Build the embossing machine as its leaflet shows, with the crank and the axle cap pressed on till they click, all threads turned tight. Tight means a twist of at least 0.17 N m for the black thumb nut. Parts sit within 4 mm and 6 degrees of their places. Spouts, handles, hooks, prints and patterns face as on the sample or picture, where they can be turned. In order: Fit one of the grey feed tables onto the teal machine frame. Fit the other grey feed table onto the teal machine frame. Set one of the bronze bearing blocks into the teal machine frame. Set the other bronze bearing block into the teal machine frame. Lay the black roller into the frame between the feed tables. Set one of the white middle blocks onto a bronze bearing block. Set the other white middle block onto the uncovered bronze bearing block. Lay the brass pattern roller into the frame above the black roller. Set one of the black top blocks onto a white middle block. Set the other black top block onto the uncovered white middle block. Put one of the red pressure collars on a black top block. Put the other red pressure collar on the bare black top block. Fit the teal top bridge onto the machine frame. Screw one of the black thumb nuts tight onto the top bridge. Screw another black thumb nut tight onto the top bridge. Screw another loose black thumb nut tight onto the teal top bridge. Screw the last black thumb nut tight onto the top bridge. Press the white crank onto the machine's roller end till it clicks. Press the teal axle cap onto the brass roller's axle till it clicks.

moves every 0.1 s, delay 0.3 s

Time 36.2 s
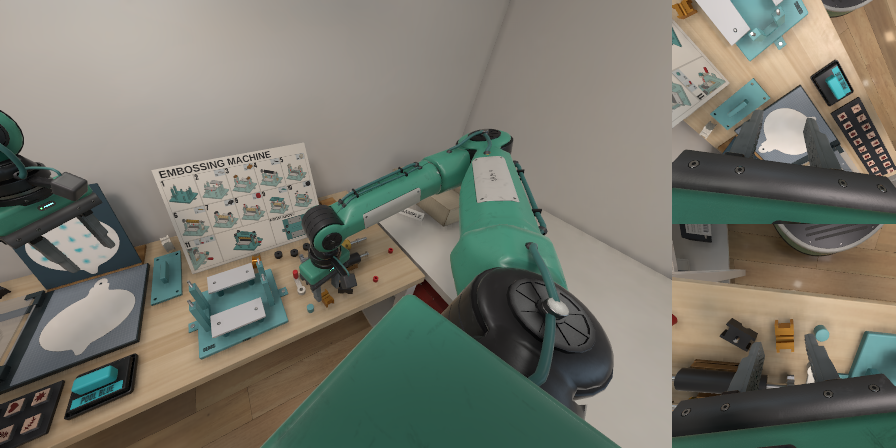C541 R495632338501600499426500433047e578556371 L395579320500600499465499406047e366530231

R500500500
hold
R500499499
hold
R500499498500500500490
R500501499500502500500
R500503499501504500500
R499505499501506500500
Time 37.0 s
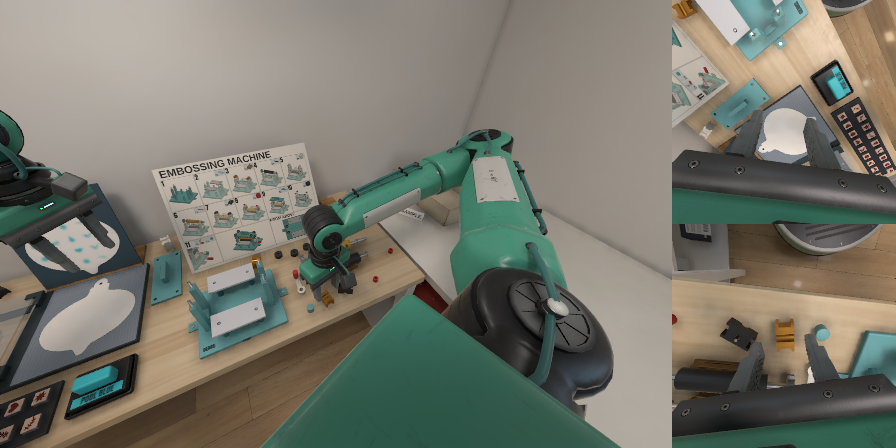C541 R495632338501600499425500433044e579556371 L395580320500600499465499406047e366530231

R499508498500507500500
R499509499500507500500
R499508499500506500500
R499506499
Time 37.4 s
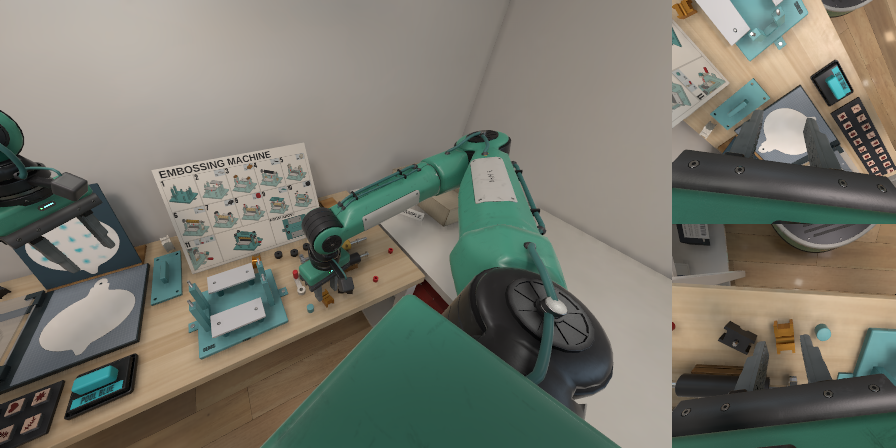C541 R494635338501600500420501439037e578557371 L395580320500600499465499406047e366530231

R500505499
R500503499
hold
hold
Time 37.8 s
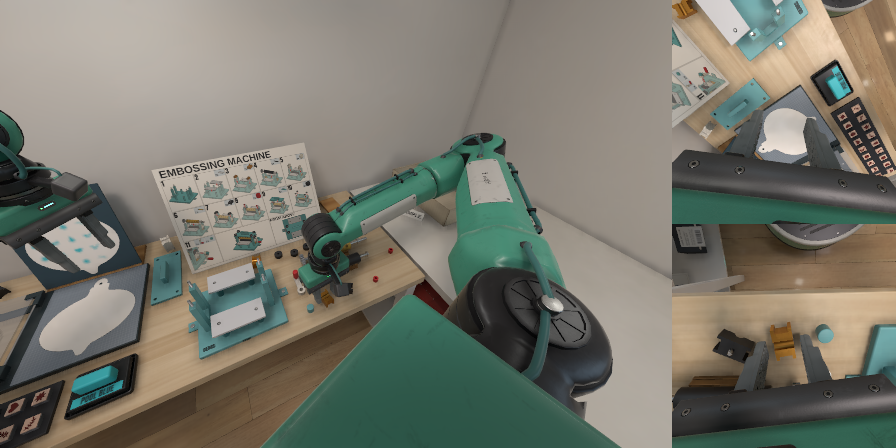C541 R494638339501600499417501444037e577558372 L395580320500600499465499406047e366530231

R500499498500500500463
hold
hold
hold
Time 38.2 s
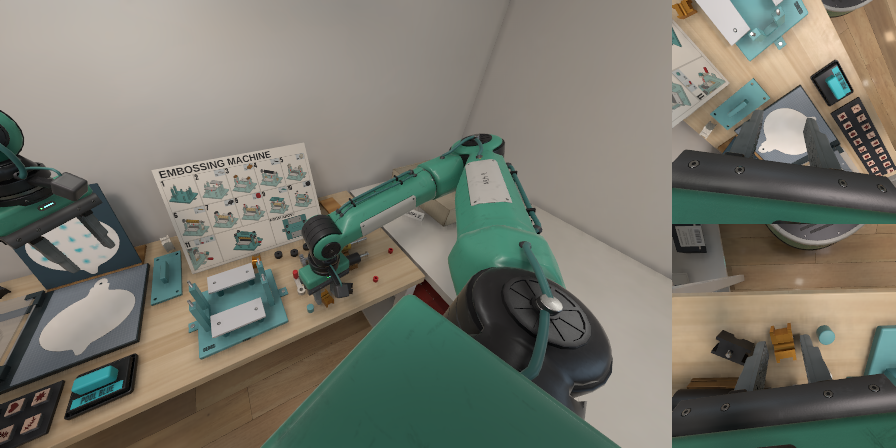C541 R494639339501600499417501444029e577559372 L395579320500600499465499406047e366530231

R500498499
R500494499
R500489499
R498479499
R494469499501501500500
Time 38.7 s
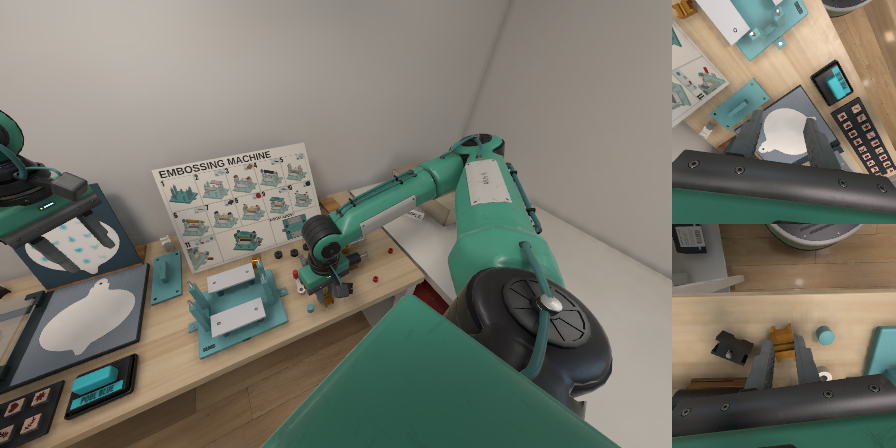C541 R494638338501600499417501444023e577558371 L395580320500600499465499406047e366530231

R486461499501502500500e487483504
R478458499500503500500e477479506
R470459500500504500500
R466463500500504500500
